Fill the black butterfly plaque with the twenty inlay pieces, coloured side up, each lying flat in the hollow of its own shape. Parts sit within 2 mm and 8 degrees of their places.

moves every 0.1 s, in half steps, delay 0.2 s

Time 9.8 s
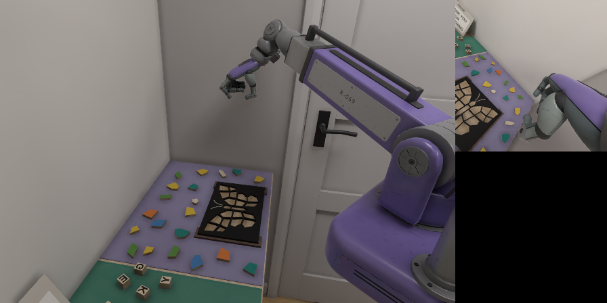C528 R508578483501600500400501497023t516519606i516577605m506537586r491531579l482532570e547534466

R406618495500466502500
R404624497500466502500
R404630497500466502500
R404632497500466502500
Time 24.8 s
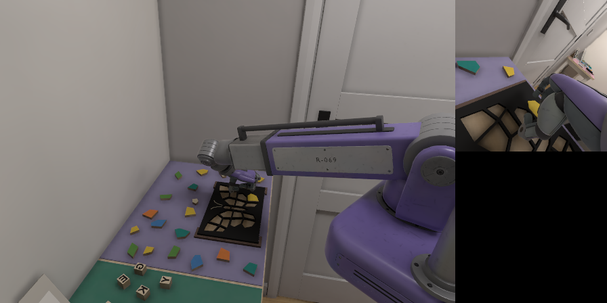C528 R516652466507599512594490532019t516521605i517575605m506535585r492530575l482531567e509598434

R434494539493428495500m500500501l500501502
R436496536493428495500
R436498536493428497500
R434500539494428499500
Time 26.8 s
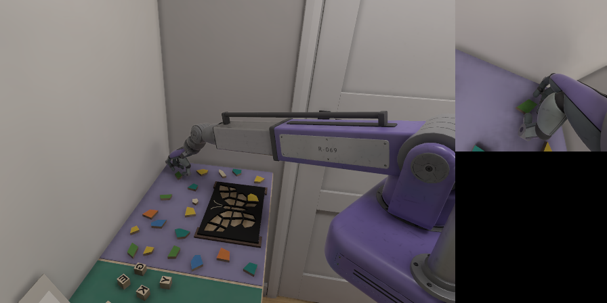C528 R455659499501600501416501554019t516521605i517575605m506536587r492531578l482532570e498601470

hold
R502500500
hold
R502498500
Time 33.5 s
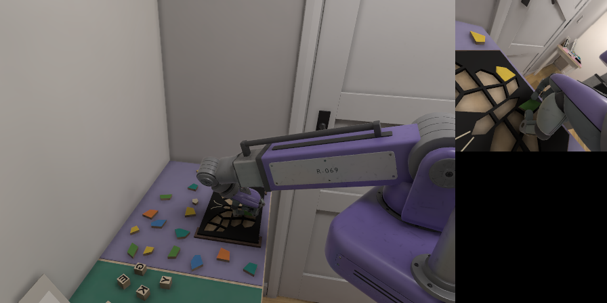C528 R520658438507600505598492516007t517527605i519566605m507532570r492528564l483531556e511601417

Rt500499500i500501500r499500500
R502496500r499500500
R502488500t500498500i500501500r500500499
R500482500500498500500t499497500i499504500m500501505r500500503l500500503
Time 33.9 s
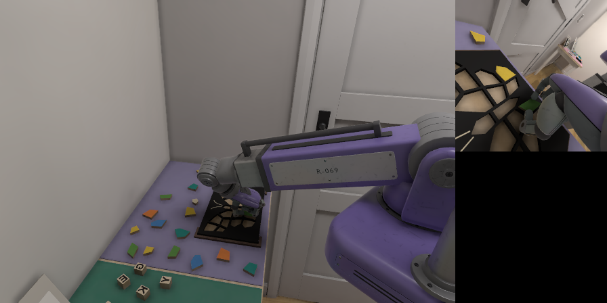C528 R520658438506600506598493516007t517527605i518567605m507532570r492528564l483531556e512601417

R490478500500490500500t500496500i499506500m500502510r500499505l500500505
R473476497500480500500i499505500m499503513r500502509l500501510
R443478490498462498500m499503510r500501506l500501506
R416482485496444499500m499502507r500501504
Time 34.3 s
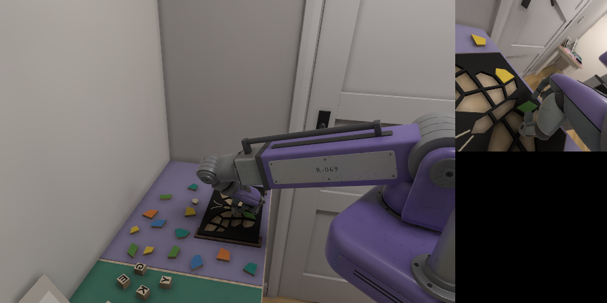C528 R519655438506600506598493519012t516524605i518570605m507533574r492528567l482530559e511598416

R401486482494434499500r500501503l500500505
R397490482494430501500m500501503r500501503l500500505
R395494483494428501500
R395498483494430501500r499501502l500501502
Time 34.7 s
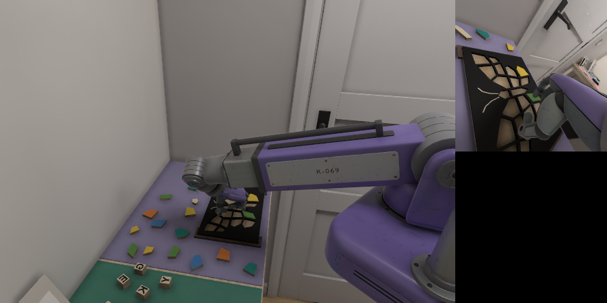C528 R504651435506600505586493551017t517522605i517573605m506535585r492529574l482531566e502596407

R395500483496430501500
R395502483496428501500l500501502
R397502482496428503500
R397504482494430503500
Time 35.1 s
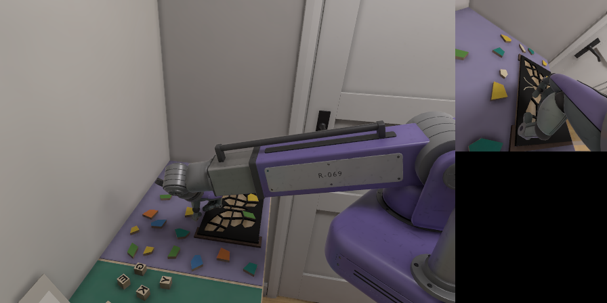C528 R483651431505600503552495585017t517522605i517573605m506536587r491531577l482532570e493595398

R397506482494430503500
R395508483496430503500
R395510483497428505500
R397512482497430505500
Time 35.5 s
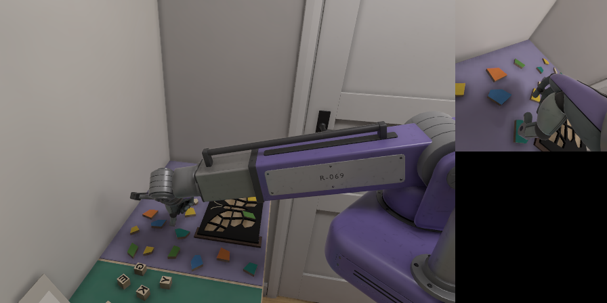C528 R461652427504600502505498600017t517522605i517573605m506536587r491531578l481532570e486595394

R408516484497436505500
R418520487497444505500
R444520492497460505500
R471520495499478504500
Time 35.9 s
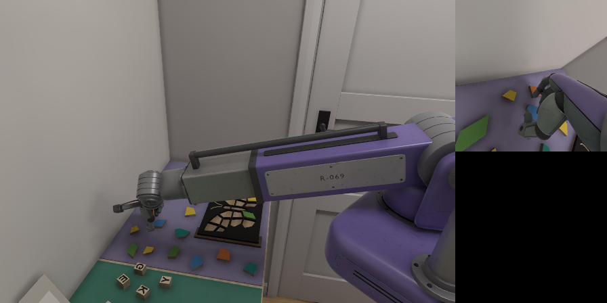C528 R439655423502600501454500589017t517522605i517573605m506536587r491531578l481532570e477598395

R491516498498492502500
R500512500
R502506502
R502502502
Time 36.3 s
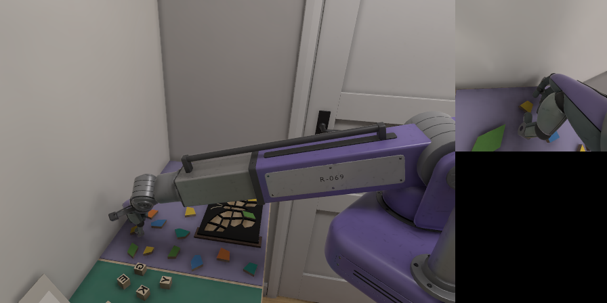C528 R432659421501600500442500582017t517522605i517573605m506536587r491531578l481532570e475601396

hold
hold
R502502500t501504499i500497500
R502506500500502502500t500507499i500493500
Rt501510499i501490499
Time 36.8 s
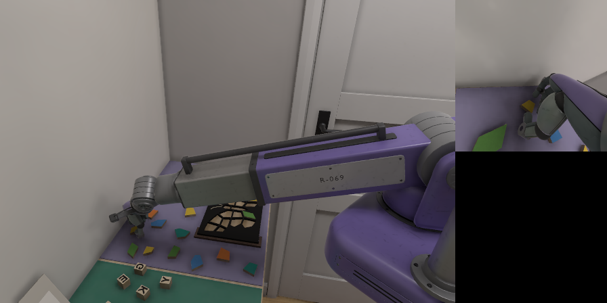C528 R432660421500600500442500582017t517522605i517573605m506536587r491531578l481532570e475602397

Rt500510500i501489499
Ri500495499
Ri500498500
Rt500495499i500498499m500500499l501500500
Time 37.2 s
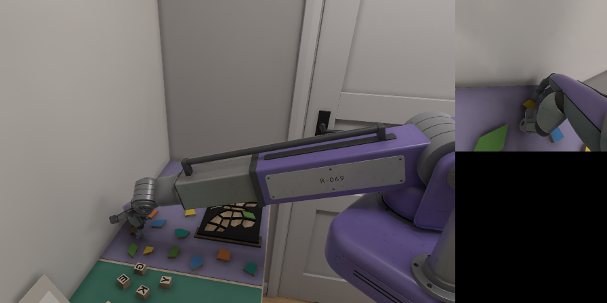C528 R432661421500600500443500582003t518531604i518564605m506536587r491531578l481532570e475603396

Rt501497497i501495497m500499496r500499496l502500497
Rt500500497i501492496m500498496l502499496
Ri501495498m500498496r500499496
Rt500505499m500498496r500499496l502499496
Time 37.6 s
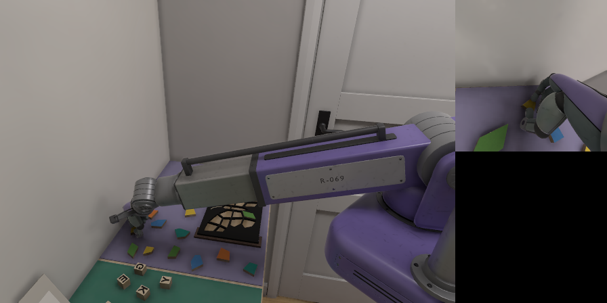C528 R432661421500600500443500582003t517530604i519561604m506536585r491531578l482532570e475603396

R500496500i501494498m500498496r500499496l502500496
R500490502m500499496r500499496l501500496
R502484502i501493496m500499496r500499496l501500496
R514476508500508500500m501499496r500499496l501500496
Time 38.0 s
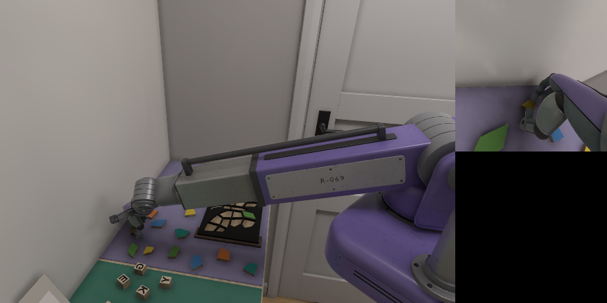C528 R432661421500600500443500582001t518531604i519561604m506533580r491530573l483530564e475603396

R528474517500520498500t499503497m501499496r500499496
R554474537500538498500m500499496r500499496l500500498
R577476553500554498500m500500496r500500496l500500498
R591478563501564496500
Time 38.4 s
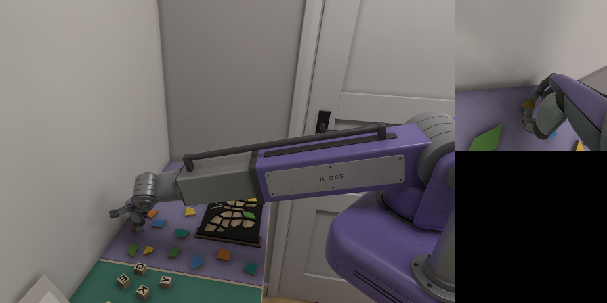C528 R435657423500600500448500585000t519531605i518561605m507532575r492529569l484530559e476599397

R593482562501568496500
R593486564501570496500m500501498r500500497
R595488564501570496500
R595490564503570493500
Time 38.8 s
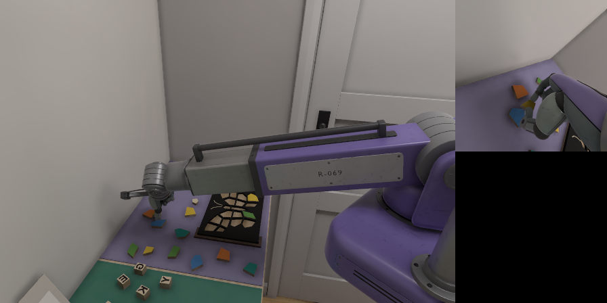C528 R451653434502600499486501599000t519531605i518561605m507532572r492528566l483530557e481596402

R595492564503570493500
R595494566503568493500
R595494566503570493500
R595496564503570495500
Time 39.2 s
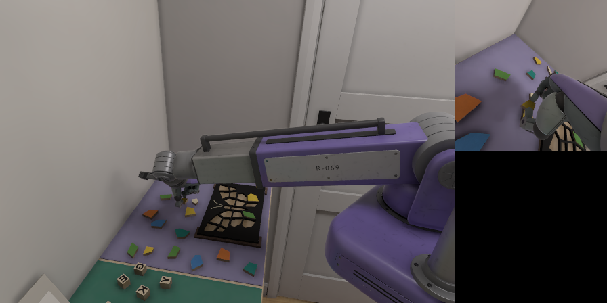C528 R469651447504600499534500594001t519531605i518561605m507533570r492528565l483531556e485594412

R593498564505570495500
R595502566505568493500
R593504564505566493500
R586508559505562495500
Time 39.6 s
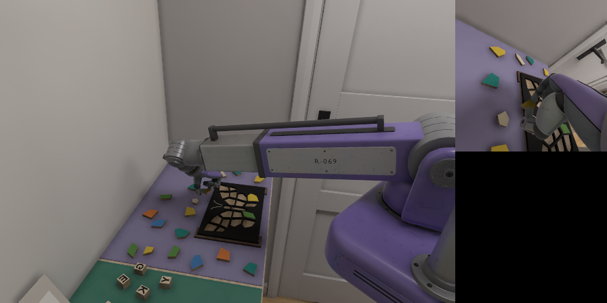C528 R488650460506600499574497568001t519531605i518561605m507533570r492528565l483531556e489595429

R577510551503556495500
R553514535501538496500
R530514519502520498500
R512510508502508498500
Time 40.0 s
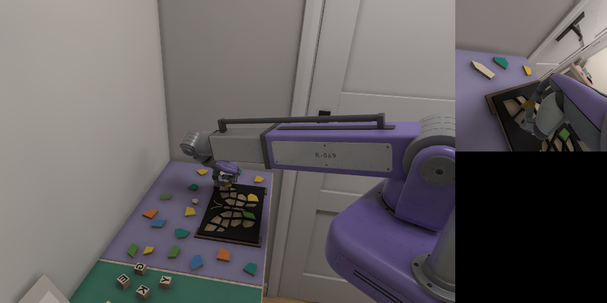C528 R505652472508600499595493531001t519531605i518561605m507533570r492528565l483531556e496597447

R505504503
hold
R502500500
hold
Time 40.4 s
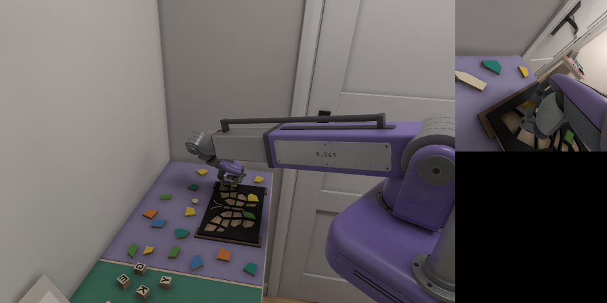C528 R509654475510600498597491522001t519531605i518561605m507533570r492528565l483531556e497600451

hold
Rt498503496r500501498
hold
hold
R504506499500500502500
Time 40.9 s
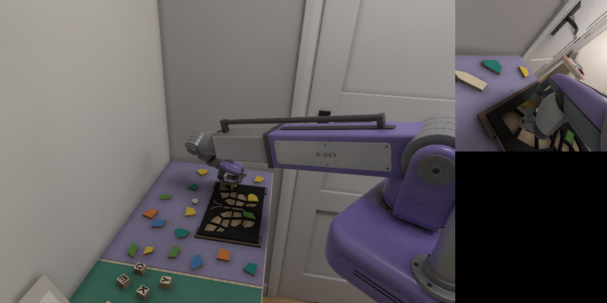C528 R509654475510599498597491522001t518531605i518561605m507533570r492528565l483531556e497600451

R504510499498500502500
R504512499
R502508500t498502498
R500504502
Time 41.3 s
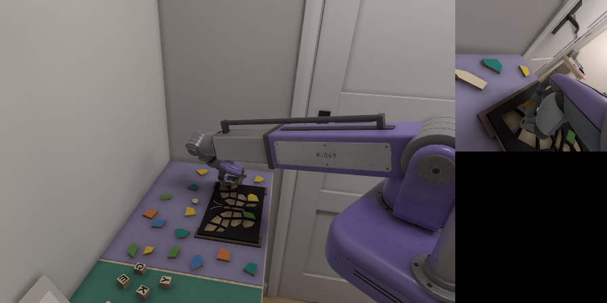C528 R509656475509600498597491522001t518532604i518562605m507533570r492529564l483531556e497601451

R499500506
R499500504504500501500
R498500502509500502500
R500502498511500506500
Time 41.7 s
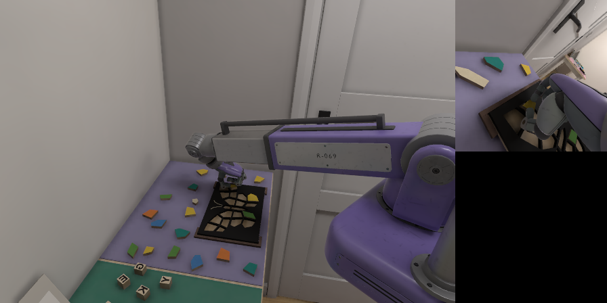C528 R509657475509600498597492522001t517531604i518561605m507533570r492529564l483531556e497602452

R502504500510500510500
hold
hold
hold
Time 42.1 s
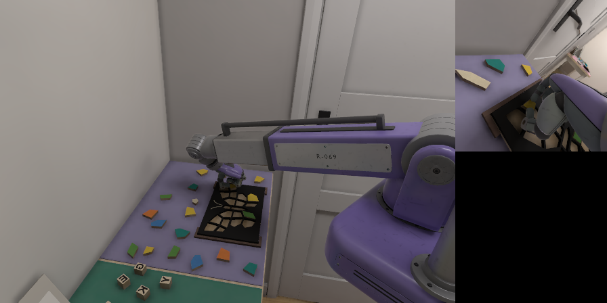C528 R508658475505600504598494521001t516531604i518561605m507533570r492529564l483531556e499602450

R502494500488504490500
R504488497480510481500
R504490497483508485500
hold
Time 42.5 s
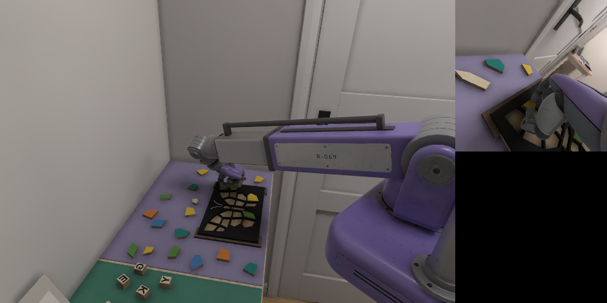C528 R508657475506600502598493521001t517531604i518561604m507533570r492529564l483531556e498602450

R504502497498500498500
R504506499
hold
R502500502
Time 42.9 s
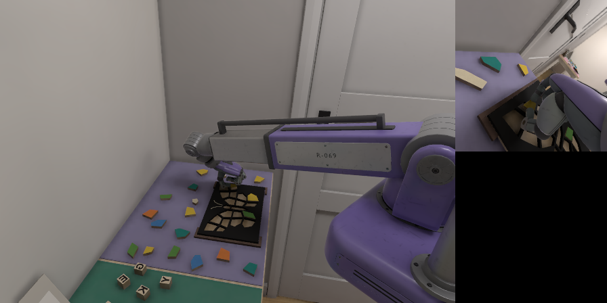C528 R509657475513599495598488518001t516531604i518561604m507533570r492529564l483531556e495603454

R501500504
R499500506
R499500504504500499500t501502498
R498500502508500501500
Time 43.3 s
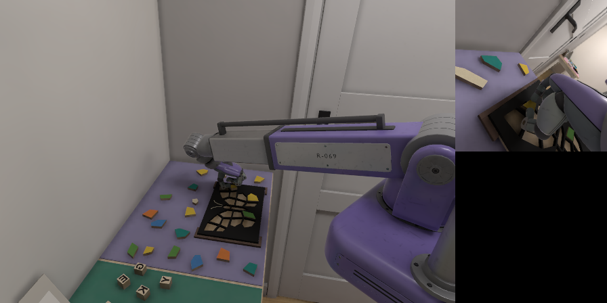C528 R509657475513599495598488518001t516531604i518561604m507533570r492529564l483531556e495603454

R500502498511500506500
R502504500510500510500
R502502500506500509500
hold
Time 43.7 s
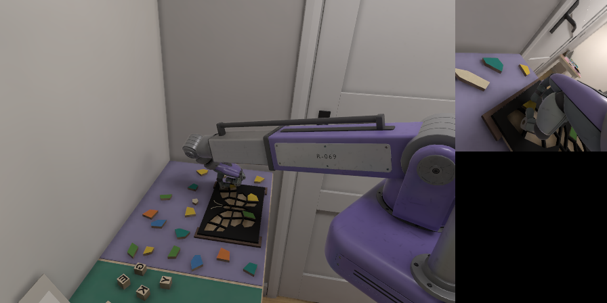C528 R508658476512599499598488517001t517531604i518561604m507533570r492529564l483531556e495603453

hold
R502500500502500502500t500502499i501494497
R504500499503500504500t500501499i500498499r500500499
R504498499t500499500i500501500r499500500l499500500
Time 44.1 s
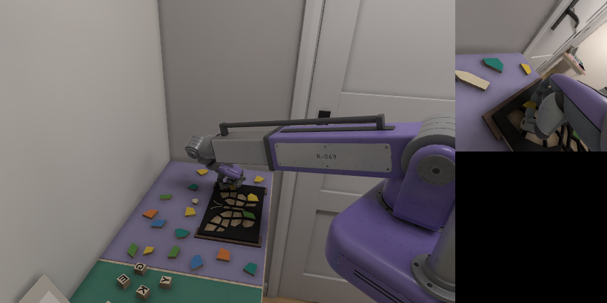C528 R508658476508600502598492517001t517531604i518561604m507533570r492529564l483531556e497603452

R502496500r499500500l499500500
R502488500t500498500i500501500r500500499l501500500
R500480502t500496500i499505501m500500503r500500503l501500504
R499470514500496500500i499506501m499502509r500499506l501499507
